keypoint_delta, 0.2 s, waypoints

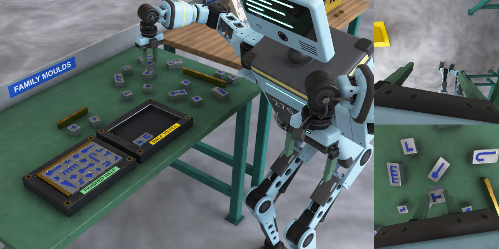R -157 891 1747, -1 100 1, 83 0 56, 35. L 296 721 866, 0 100 0, -60 0 80, 110. Base. Camera 997, 0 57 82, 100 0 0

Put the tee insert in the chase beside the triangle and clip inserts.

R494499436531500516472500478 L500500500500500500500500500 B500500500
